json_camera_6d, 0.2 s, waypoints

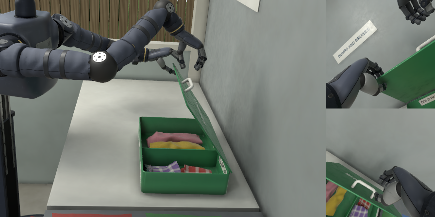R 97 -156 1445, -4 92 39, 100 1 8, 31, tips 15 24 124, 21 70 125, 4 70 125, -12 70 122, -28 73 109. L 61 -166 1669, 68 65 34, -73 65 22, 23, tips 15 -28 125, 21 -66 125, 4 -66 125, -12 -67 122, -27 -68 109. Base. Camera 832, 8 -92 -39
{"right": {"position": [0.097, -0.156, 1.445], "rotation": [-0.072, -0.397, 0.915, 0.996, 0.012, 0.083], "gripper": 0.031, "thumb": [0.015, 0.024, 0.124], "index": [0.021, 0.070, 0.125], "middle": [0.004, 0.070, 0.125], "ring": [-0.012, 0.070, 0.122], "little": [-0.028, 0.073, 0.109]}, "left": {"position": [0.061, -0.166, 1.669], "rotation": [0.073, 0.396, -0.915, -0.728, 0.649, 0.223], "gripper": 0.023, "thumb": [0.015, -0.028, 0.125], "index": [0.021, -0.066, 0.125], "middle": [0.004, -0.066, 0.125], "ring": [-0.012, -0.067, 0.122], "little": [-0.027, -0.068, 0.109]}, "base": [0.000, 0.000, 0.000]}

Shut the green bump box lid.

{"right": {"position": [0.100, -0.158, 1.453], "rotation": [-0.070, -0.399, 0.914, 0.997, 0.009, 0.080], "gripper": 0.031, "thumb": [0.015, 0.024, 0.124], "index": [0.021, 0.070, 0.125], "middle": [0.004, 0.070, 0.125], "ring": [-0.012, 0.071, 0.122], "little": [-0.027, 0.073, 0.109]}, "left": {"position": [0.060, -0.165, 1.669], "rotation": [0.073, 0.400, -0.914, -0.724, 0.651, 0.227], "gripper": 0.023, "thumb": [0.015, -0.028, 0.125], "index": [0.021, -0.066, 0.125], "middle": [0.004, -0.066, 0.126], "ring": [-0.012, -0.067, 0.122], "little": [-0.028, -0.068, 0.109]}, "base": [0.000, 0.000, 0.000]}
